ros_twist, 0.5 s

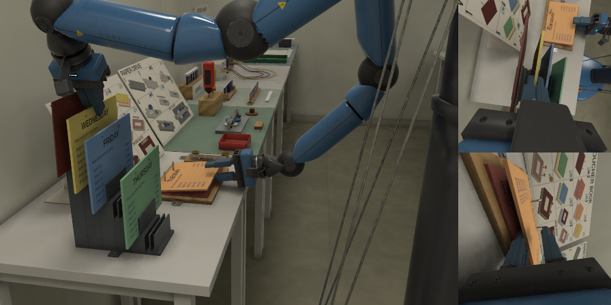R 430 -271 45, 96 -21 -17, 17 -3 98, 29. L 660 4 300, -10 -50 -86, -98 21 -1, 5. Base. Camera 415 933 533, -3 -94 -34, -100 3 0

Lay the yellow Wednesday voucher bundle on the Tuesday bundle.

right_twist: {linear: {x: -0.069, y: 0.026, z: 0.021}, angular: {x: 0.00, y: -0.14, z: 0.07}}
right_gripper: {position: 0.028}
left_twist: {linear: {x: -0.007, y: -0.057, z: 0.149}, angular: {x: -0.03, y: 0.08, z: -0.01}}
left_gripper: {position: 0.000}
cmd_vel: {linear: {x: 0.000, y: 0.000}, angular: {z: 0.000}}
